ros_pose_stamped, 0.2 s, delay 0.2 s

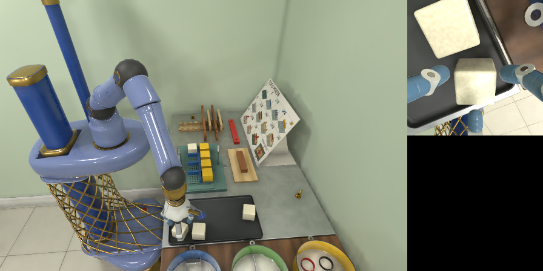R 357 -391 51, -1 0 -100, -86 -52 0, 61, tips 0 -39 147, 33 19 147, -33 19 147. Base. Camera 420 -879 817, 5 80 -60, 100 -8 -2
pose: {position: {x: 0.3568, y: -0.3913, z: 0.0509}, orientation: {x: -0.871, y: 0.491, z: 0.003, w: 0.000}}
gripper: {position: 0.0610}
thumb: {thumb_x: 0.0000, thumb_y: -0.0387, thumb_z: 0.1468}
index: {index_x: 0.0333, index_y: 0.0188, index_z: 0.1470}
middle: {middle_x: -0.0333, middle_y: 0.0194, middle_z: 0.1470}
base: {forward: 0.0000, left: 0.0000, turn_left: 0.000}

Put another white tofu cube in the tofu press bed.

pose: {position: {x: 0.3569, y: -0.3921, z: 0.0471}, orientation: {x: -0.871, y: 0.491, z: 0.002, w: 0.000}}
gripper: {position: 0.0540}
thumb: {thumb_x: 0.0000, thumb_y: -0.0327, thumb_z: 0.1468}
index: {index_x: 0.0293, index_y: 0.0169, index_z: 0.1470}
middle: {middle_x: -0.0278, middle_y: 0.0159, middle_z: 0.1470}
base: {forward: 0.0002, left: 0.0001, turn_left: 0.000}
